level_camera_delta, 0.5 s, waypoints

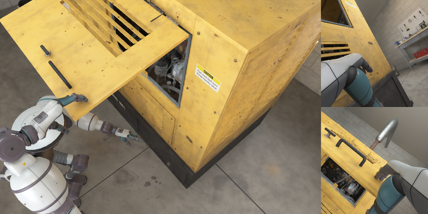R -305 804 515, 46 77 45, 43 -63 64, 119, tips 21 -14 152, 29 122 155, 6 130 155. L -141 1778 890, 71 65 -28, -65 75 11, 84, tips 22 14 152, 21 -126 154, 8 -54 93. Camera 2274, 3 82 57, 100 -4 0

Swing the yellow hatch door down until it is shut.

R529608519506494498498t500500500i500495501m499500500 L500501500500500500501t500500500i500497499m500500500
